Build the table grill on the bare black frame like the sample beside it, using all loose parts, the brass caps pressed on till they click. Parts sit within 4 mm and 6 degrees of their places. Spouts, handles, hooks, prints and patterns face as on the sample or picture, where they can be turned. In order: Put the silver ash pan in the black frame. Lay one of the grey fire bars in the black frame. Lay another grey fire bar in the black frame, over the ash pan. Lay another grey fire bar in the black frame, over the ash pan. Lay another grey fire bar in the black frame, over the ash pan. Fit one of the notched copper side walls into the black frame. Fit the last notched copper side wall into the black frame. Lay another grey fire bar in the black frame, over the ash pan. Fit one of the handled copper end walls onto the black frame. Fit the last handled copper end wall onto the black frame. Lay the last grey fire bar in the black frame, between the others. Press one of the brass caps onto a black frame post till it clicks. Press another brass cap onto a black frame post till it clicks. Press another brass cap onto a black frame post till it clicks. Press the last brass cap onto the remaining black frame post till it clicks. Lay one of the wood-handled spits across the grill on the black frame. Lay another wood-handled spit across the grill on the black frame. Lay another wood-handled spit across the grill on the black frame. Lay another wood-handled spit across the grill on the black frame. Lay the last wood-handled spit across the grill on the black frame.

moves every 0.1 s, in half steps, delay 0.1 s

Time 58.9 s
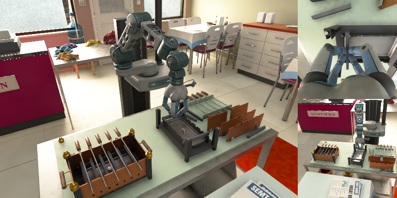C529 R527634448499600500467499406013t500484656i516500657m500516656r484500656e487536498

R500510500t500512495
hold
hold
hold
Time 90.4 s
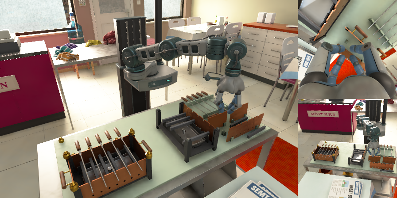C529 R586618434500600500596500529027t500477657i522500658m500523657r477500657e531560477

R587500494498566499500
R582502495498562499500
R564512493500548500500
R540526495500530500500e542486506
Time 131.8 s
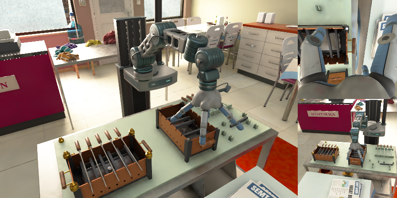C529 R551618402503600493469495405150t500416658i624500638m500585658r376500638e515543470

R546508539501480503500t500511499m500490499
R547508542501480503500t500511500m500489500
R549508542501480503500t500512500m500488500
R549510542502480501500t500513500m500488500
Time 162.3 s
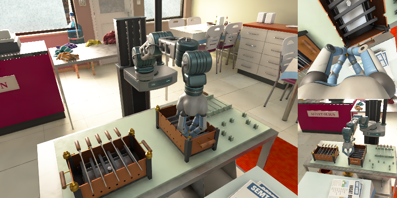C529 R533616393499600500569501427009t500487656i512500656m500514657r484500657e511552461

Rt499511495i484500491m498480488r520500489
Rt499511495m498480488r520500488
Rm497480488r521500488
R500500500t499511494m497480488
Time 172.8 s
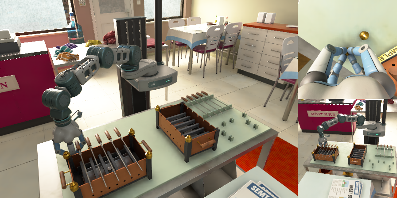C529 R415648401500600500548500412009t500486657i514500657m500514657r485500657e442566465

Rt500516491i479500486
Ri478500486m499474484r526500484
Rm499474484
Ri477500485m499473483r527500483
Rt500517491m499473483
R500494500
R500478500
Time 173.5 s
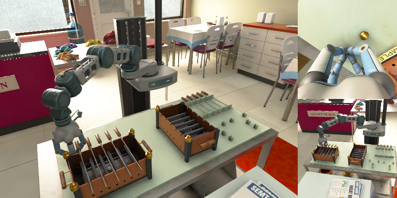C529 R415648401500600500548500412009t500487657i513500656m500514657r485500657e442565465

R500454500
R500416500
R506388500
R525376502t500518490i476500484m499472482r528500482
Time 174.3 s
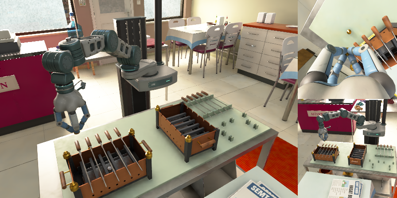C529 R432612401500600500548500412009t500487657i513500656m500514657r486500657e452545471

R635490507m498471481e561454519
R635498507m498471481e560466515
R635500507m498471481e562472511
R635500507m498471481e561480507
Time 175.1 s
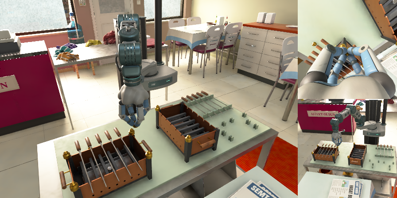C529 R494611404500600500548500412009t500487657i513500656m500514657r486500657e480534475

R635500507m498471481
R635500507m498471481
R635500507t499518490m498471481
R635500507t499518490m498471481
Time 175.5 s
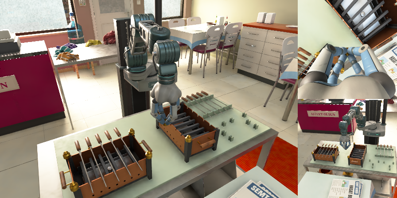C529 R520611406500600500548500412009t500487657i513500656m500514657r486500657e496535473

R633500506t499518490m498471481
R633500506t499518490m498471481e579530485
R633500506t499518490m498471481e582538484
R627500506t499518490m498471481
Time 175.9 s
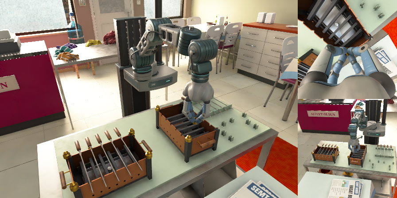C529 R552611408500600500548500412009t500487657i513500656m500514657r486500657e514542470

R611506505t499518490m498471481
R571522504t499518490m498471481
R532532500t499518490m497471481
R507522498t499518490m497471481
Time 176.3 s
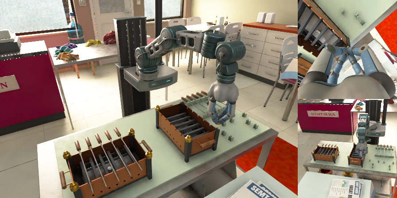C529 R565615408500600500548500412009t500487657i513500656m500514657r486500657e526548469

R502508501t499518490m497471481
Rt499518490m497471481
R498500499t499518490m497471481
Rt499518490m497471481
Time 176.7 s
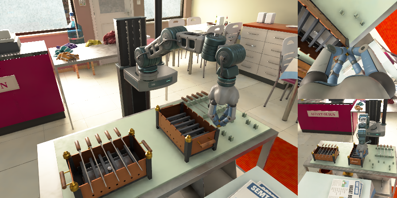C529 R565616408500600500548500412009t500487657i513500656m500514657r486500657e526548468

R500500500t499518490m497471481
Rt499518490m497471481
R499506502t499518490m497471481
R497512501t499518490m497471481
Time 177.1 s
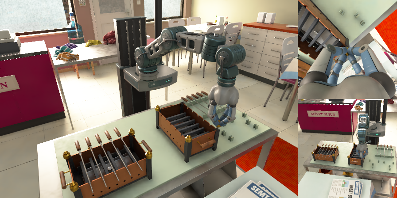C529 R565617408500600500548500412009t500487657i513500656m500514657r486500657e526548468

R498514499t499518490m497471481
R500512500t499518490m497471481
R500512500t499518490m497471481
R500508500t499518490m497471481
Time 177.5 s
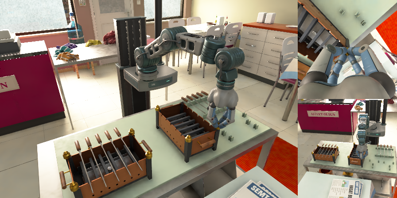C529 R565619408500600500548500412009t500487657i513500656m500514657r486500657e525548468

R500504500t499518490m497471481
Rt499518490m497471481
Rt499518490m497471481
Rt499518490m497471481
R500502500t499518490m497471481
R500508500t499518490m497471481
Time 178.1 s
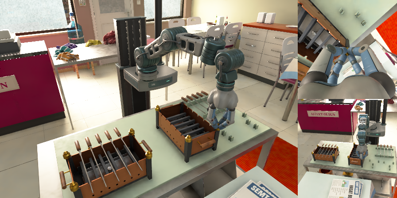C529 R565620408500600500548500412009t500487657i513500656m500514657r486500657e525549468

R500516500t499518490m497471481r530500479
R499520502t499518490m497471481
R499526502t499517490m497471481r530500480
R498530499t499517490m497471481
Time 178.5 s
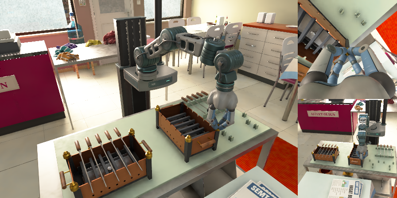C529 R565621408501600499548499412009t500487657i513500656m500514657r486500657e525548468

R498534499t500519489i474500482r529500481
hold
hold
R498522499
R498510499
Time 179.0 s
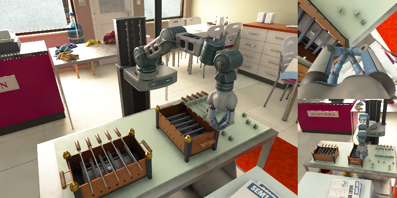C529 R565621408501600499548498412008t500487656i513500656m500514657r486500657e525549468

R498502499
R498496499
R497494501
hold
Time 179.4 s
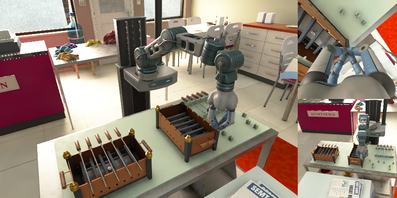C529 R565621408500600500548500412009t500487657i513500656m500514657r486500657e525548468

hold
R499498502
hold
hold
hold
R500500500
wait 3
Rt500514493i481500489m500479488r521500488
Rt500504498i494500497m500493497r506500497
Rt500499500i501500500m500501500r499500500
Rt500497500i503500500m500503500r497500500
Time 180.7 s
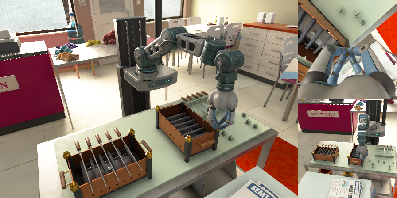C529 R565621408500600500548500412010t500486657i514500657m500515658r485500657e526548468

Rt500495499i505500499m500506499r495500499
Rt500494500i506500500m500506500r495500500
Ri504500501m500505500
Rm500502500
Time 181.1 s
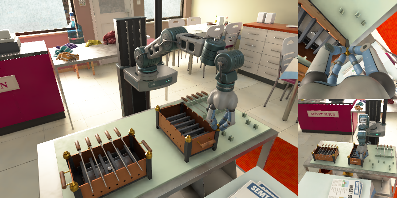C529 R565621408500600500548500412022t500480657i520500657m500521657r480500657e525549468

R500494500
R497478501
R487466502500502500500
R448468503498506499500
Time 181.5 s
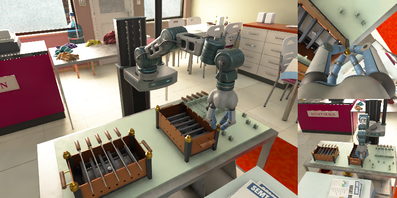C529 R565618408500600500548500412025t500478657i521500658m500522657r479500657e525547469

R409478506496512499500
R382486510494516498500
R377494512494516498500
R377500512494516498500
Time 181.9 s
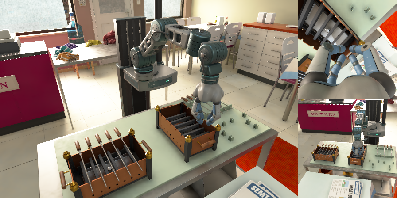C529 R545614410501600496540496408025t500478657i521500658m500522657r479500657e507535475

R373500511494516498500
R373500511494516498500
R373500511495516496500e416476534
R375500511495516496500e419482533
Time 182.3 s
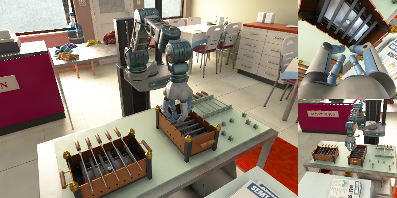C529 R518614412502600491528491405025t500478657i521500658m500522657r479500658e489528483

R373498511495518496500e423484532
R375498511495518496500
R376500509495516496500
R374500509495516496500
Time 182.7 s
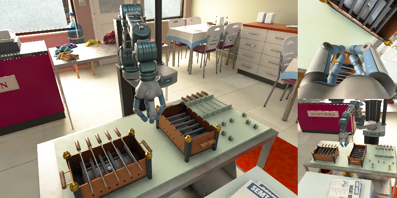C529 R491614414504599487516486402025t500478657i521500658m500522657r479500658e473525490

R373500511495516496500
R375500511495516496500
R375500511495516496500
R373500511495516496500
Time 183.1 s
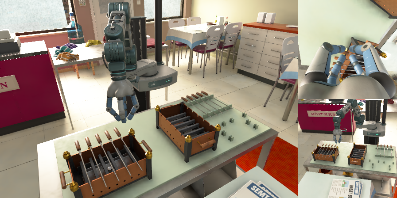C529 R464614416506598482503482402025t500478657i521500658m500522657r479500658e460524495

R374502509493516495500
R375508507493516495500
R386522505496516494500i498500500m500499500r502500500
R419552495497512497500t500503499i494500498m500494498r506500498e450530485
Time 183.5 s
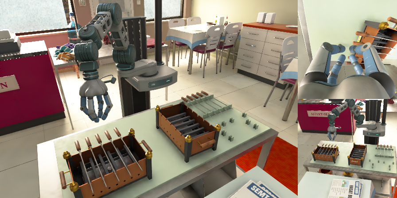C529 R437615418507597477491478403025t500478657i521500658m500522657r479500658e448526497

R457574485498506499500t500500501i499500500m500499500r501500500
R486568485498502499500t500503499i495500498m500495498r505500498
R500548487t500500501i503500501m500502501r498500501
R505524493
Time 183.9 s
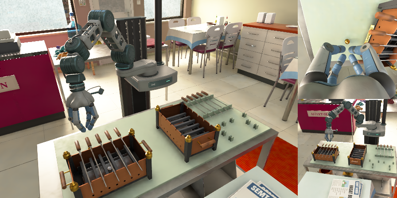C529 R428628415508597476487477404019t500480657i517500656m500518656r483500656e443532491

R503508497
hold
Rr499500500
R500500500
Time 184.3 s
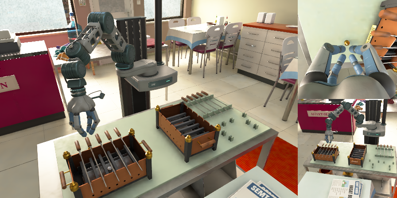C529 R429630415507597476487477404022t500480658i520500658m500520657r480500657e443533491

hold
R500504500
R501520496
R503542491
R506564483
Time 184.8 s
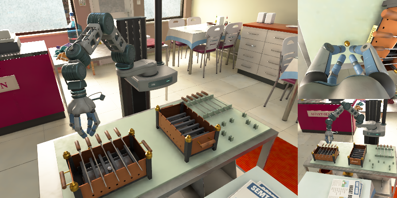C529 R429635414507597476487477404022t500480658i520500658m500520657r480500657e442535488

R507572481
R505560485
R503538491
R501516496
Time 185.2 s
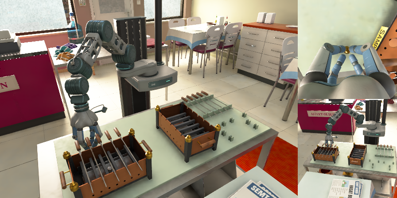C529 R430648411508597476487477404022t500480658i520500658m500520657r480500657e442541482

R500504500
hold
hold
Rt500506500i495500500m500495500r505500500
hold
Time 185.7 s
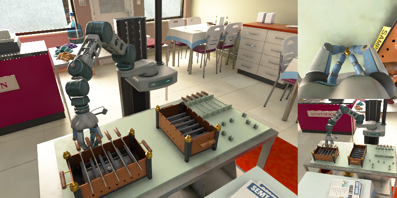C529 R430648411507597476487477404020t500481658i520500658m500520657r481500657e442542481

Rt500506500i494500500m500495500r505500500
Rt500501499i494500500m500500499r505500500
Ri499500500m500500499r505500500
Ri500500499r506500500
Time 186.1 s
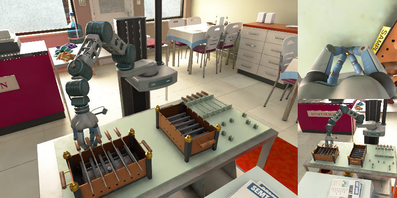C529 R430648411507597476487477404016t500484658i516500659m500519658r485500658e442542481

Rt500507497i490500495m500490496r508500495
Rt500514494i478500488m500479490r518500489
Rt500519489i468500480m500470482r527500481
Rt500517490i468500479m500471482r527500481
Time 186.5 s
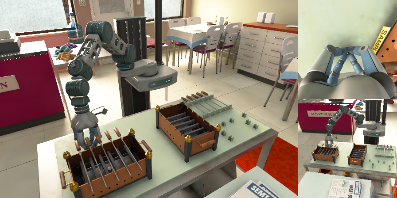C529 R430648411507597476487477404008t500489656i515500658m500516657r488500657e442542481

hold
hold
R499484504
R497460509
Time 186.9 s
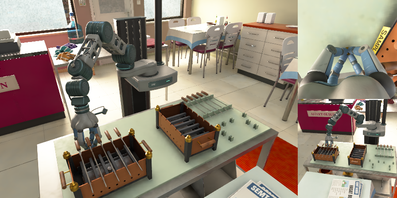C529 R430647411507597476487477404008t500489656i515500658m500516657r489500657e442541482

R500424519t500514492i472500483m500475485r523500485
R505398529t500511494i477500487m500480489r518500489
R522388540t500513492i474500484m500477486r521500486
R542390549502500501500t500515491i471500481m500474484r523500484e530442576
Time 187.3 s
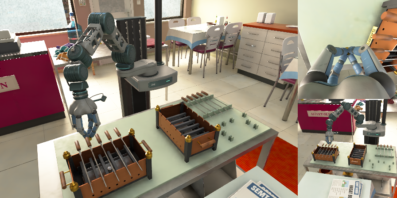C529 R431628417507597475486476404008t500489656i515500658m500516657r488500657e445530493

R570408554t500516490i468500479m500471482r526500482
R590430557
R610456555504500499500
R621476555i469500479m500472482
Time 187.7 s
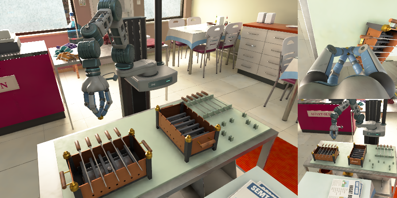C529 R449612429507597476486477404008t500489656i515500658m500516657r488500657e455519509

R623490554
R624498552504498499500
R624500550
R623500549504500501500e527492526
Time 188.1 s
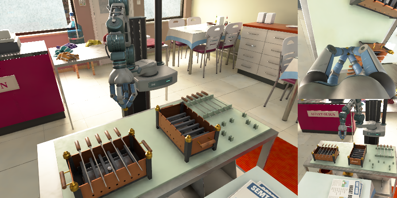C529 R476611440507597478487479403008t500489656i515500658m500516657r488500657e464516519

R622500551
R622500551
R623500549503500499500
R623500549504500499500
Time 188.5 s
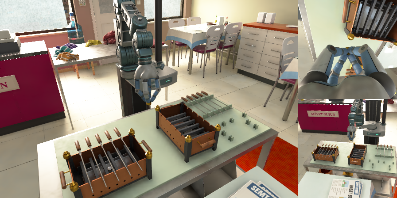C529 R502611451506598479486480403008t500489656i515500658m500516657r488500657e469515522

R621500549
R621500549
R614502549503498499500
R599506543r525500483
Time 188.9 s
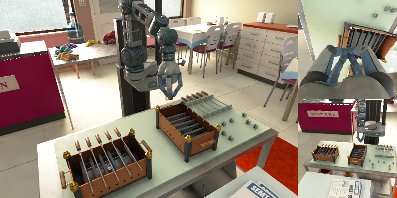C529 R528611461506598481487481403008t500489656i515500658m500516657r488500657e478515519

R567518528502500501500
R535530514502500501500
R513524505t500512493i476500485m500479487r518500489
R502510501i475500485m500478487
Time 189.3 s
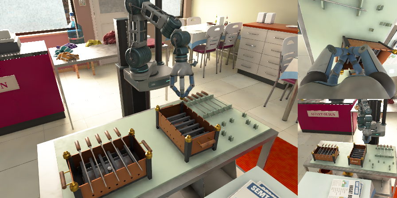C529 R537616465505598482487482402008t500489656i515500658m500516657r488500657e485515515

Rt500511494i476500486m500479488r517500490
hold
R500500500
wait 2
R501506496
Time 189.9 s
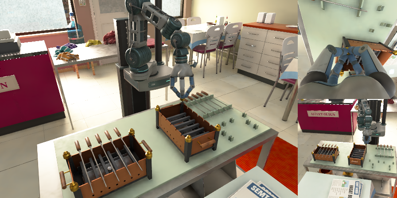C529 R537616466505598482487483402008t500489656i515500658m500516657r488500657e485515515

R502512494
R501512496
R499510497
R498510499
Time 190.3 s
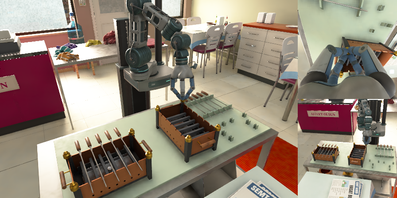C529 R538618465505598482487483402008t500489656i515500658m500516657r488500657e487515514

R500510500
Rt500512493i475501485m499478487r518501489
Rt500514492i472501483m499475485r521501487
Rt500516491i469500480m499473483r524501485
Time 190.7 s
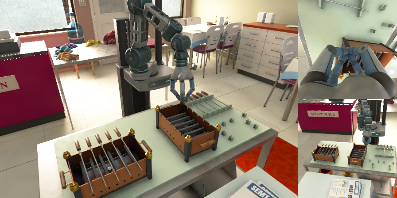C529 R538620465505598482487483402007t500489656i515500658m500515657r488500657e487515514

Rt500517490i468500479m499471482r525501484
R499504497504500501500m499471482
R499510496521500505500m499472482
R500518494537500511500
R499524496528500510500
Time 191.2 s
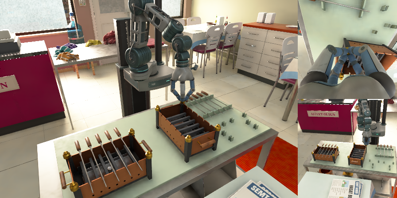C529 R538620464502600495487495401007t500489656i515500658m500515656r488500657e492516509

R498532499i469500480r527500482
R497538501
R497540501
R500540500
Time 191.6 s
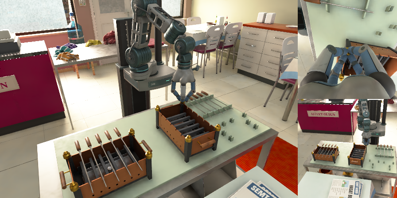C529 R538621465501600498487498401008t500489656i515500658m500516656r489500656e494517507

hold
hold
R501522498
R501510498
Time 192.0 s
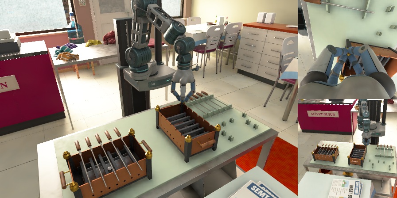C529 R538621465501600499487499401008t500489656i515500658m500516656r488500656e493517507

R501502498
R501496498
R501496498
Re496502494
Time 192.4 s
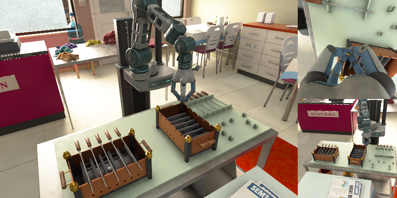C529 R537621465500600500487500401009t500489656i515500658m500517657r488500657e493517507

hold
hold
hold
Rt500513492i475500485m500477487r520500487
